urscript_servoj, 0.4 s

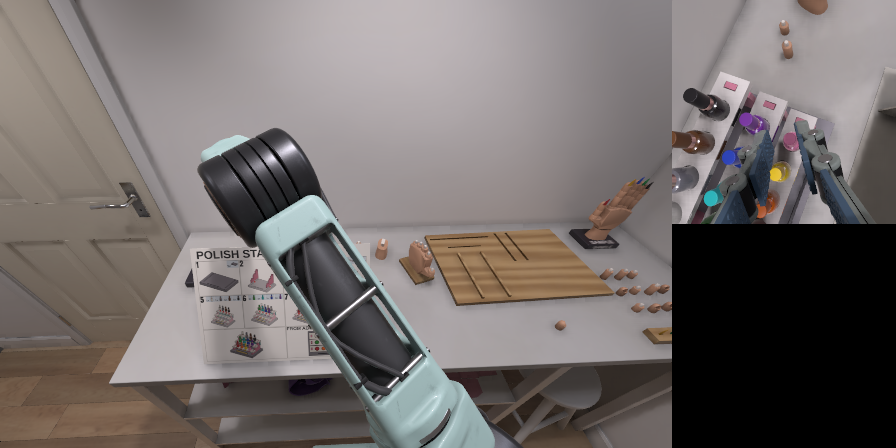R joints -46 46 -17 75 -19 61 98, 594 239 180, 28 -40 -87, -81 -59 1, 25. Torso joints 418. Base. Head -2 40. Camera 5 132 713, 76 -3 -65, -3 -100 0
servoj([-0.8043, 0.8073, -0.2977, 1.3131, -0.3397, 1.0576, 1.7067])
rq_move(209)
set_torso([0.418])
set_base([0.000, 0.000, 0.0000])
set_head([-0.0345, 0.7034])

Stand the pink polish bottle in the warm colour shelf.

servoj([-0.7767, 0.6645, -0.2407, 1.4552, -0.3936, 0.9226, 1.4757])
rq_move(125)
set_base([0.000, 0.000, -0.0001])
